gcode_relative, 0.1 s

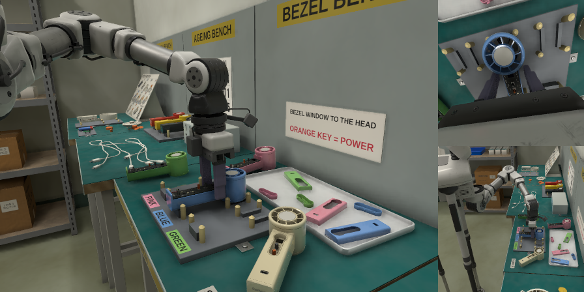R 584 -121 51, 1 -1 -100, -36 -93 0, 52. Base. Camera 182 -522 290, 70 66 -26, 68 -73 -4

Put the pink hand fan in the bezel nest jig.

G91 G1 X0.2 Y-0.3 Z15.4
